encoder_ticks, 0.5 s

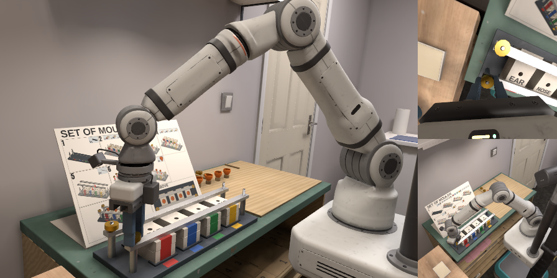R joints -60 38 93 0 49 32, 352 501 973, 0 0 -100, 47 -88 0, 27. Torso joints 545. Base. Camera -123 848 1286, 64 -75 -18, -75 -66 6
1368,2476,3106,2046,2608,2408,27,545,0,0,2048

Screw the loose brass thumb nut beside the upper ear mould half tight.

1369,2477,3105,2050,2609,3151,21,545,0,0,2048
